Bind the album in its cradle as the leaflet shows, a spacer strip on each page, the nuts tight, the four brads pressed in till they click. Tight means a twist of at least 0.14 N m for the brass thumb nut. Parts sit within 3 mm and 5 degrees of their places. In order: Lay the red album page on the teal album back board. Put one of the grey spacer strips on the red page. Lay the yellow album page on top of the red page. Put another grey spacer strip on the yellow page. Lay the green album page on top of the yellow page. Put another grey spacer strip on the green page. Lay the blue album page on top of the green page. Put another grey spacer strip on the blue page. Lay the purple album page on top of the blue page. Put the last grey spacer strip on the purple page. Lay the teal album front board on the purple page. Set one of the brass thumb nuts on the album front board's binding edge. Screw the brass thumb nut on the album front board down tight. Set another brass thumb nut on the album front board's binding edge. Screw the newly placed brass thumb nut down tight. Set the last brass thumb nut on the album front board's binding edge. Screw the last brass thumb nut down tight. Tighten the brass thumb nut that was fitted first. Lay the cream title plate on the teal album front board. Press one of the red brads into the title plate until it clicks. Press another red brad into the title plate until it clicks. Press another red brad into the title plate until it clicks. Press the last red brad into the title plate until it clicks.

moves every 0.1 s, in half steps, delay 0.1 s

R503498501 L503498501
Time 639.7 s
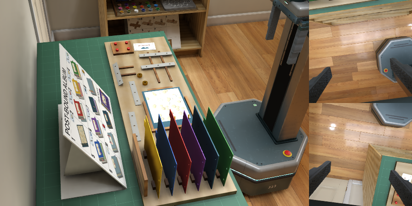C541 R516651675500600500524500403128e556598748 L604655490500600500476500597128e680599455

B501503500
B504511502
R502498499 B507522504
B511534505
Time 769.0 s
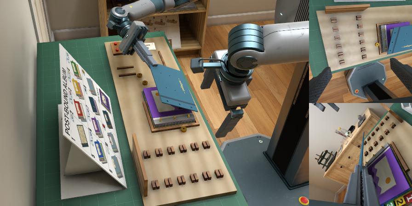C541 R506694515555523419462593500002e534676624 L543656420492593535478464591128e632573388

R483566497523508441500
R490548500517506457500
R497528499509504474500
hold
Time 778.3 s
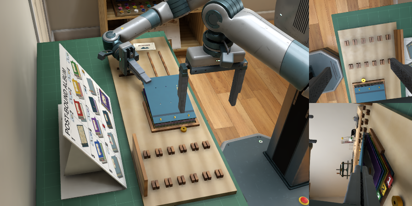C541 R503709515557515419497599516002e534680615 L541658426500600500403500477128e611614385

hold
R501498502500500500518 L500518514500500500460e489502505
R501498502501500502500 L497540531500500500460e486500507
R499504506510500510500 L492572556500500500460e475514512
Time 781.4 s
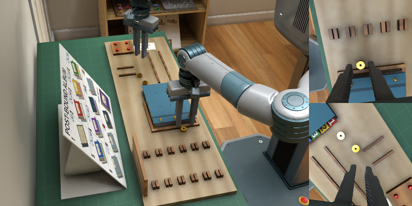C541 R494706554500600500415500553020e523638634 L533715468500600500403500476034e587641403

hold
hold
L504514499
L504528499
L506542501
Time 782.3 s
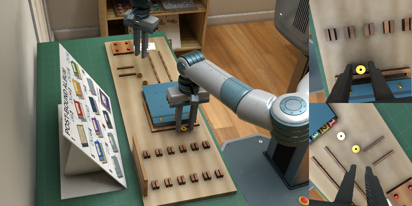C541 R494706554500600500415500553020e523638634 L534723468500600500403500476034e588646403

hold
hold
L503498501500500500466
hold
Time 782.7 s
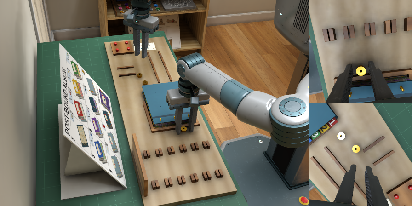C541 R494706554500600500415500553020e523638634 L534724468500600500403500476033e588646403

hold
hold
hold
hold
L502478499500480500500
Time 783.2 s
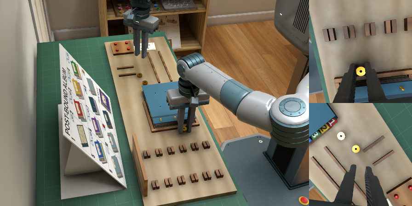C541 R494706554500600500415500553020e523638634 L534724468500600500403500476019e588646403

L500458500500456500500
L498432501498420501500
L497418502500394500500
L489426505500374500500
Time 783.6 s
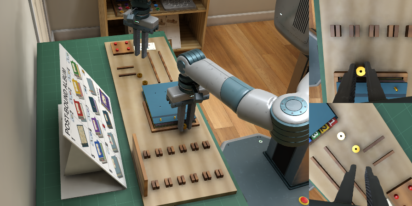C541 R494706554500600500415500553020e523638634 L533717468500600500413500451019e588643403

L480444506500366500500
R502498499 L474466508500364500500e477494520
L468478510500362500500
L466484511500362500500
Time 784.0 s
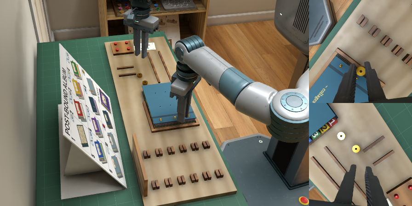C541 R494706554500600500415500553020e523638634 L530709469501600500467500405019e585642405

L466488511500362500500
L466490511498362501500
L466490511498362501500
L466488511498362501500
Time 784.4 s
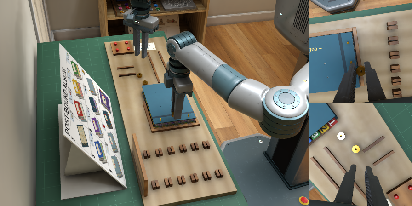C541 R494706554500600500415500553020e523638634 L524707470501600500542500409019e582644409

L466488511500362500500
L466488511500360500500
L466490511500362500500
L466490511498366501500
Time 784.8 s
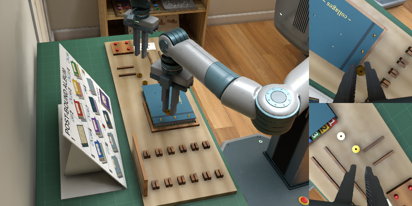C541 R494706554500600500415500553020e523638634 L519705472501600501593500463019e578646413

L469490511498374501500
L474490508499396503500
L483492507499424503500
L492496503500454500500
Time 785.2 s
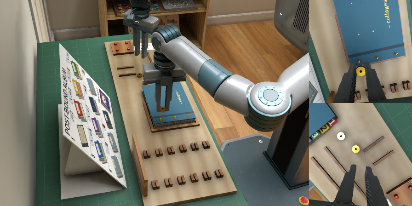C541 R494706554500600500415500553020e523638634 L513704474500600500596500527019e576647417

hold
hold
L502498499
hold
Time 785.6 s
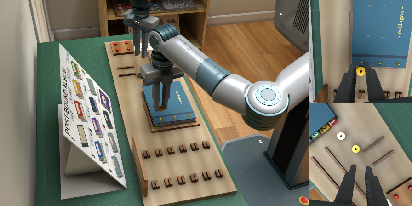C541 R494706554500600500415500553020e523638634 L512704474500600500591500541019e575648418

hold
L503512501501496502500
L503526501500492500500
L503544501500488500500
L502552499500486500500
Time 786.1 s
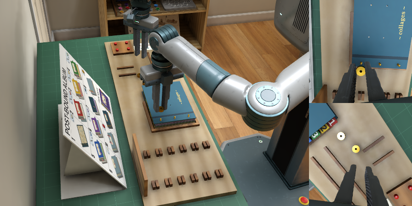C541 R494706554500600500415500553020e523638634 L513706474500600500590500543019e576650418

L503548501
L503540501
L503526501
L503516501
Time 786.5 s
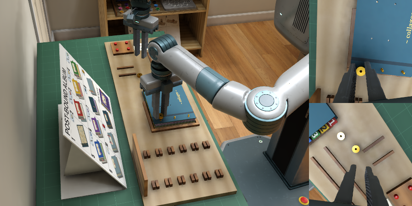C541 R494706554500600500415500553020e523638634 L512714474500600500588500548019e577654419

hold
hold
hold
hold
L502500499500500500510
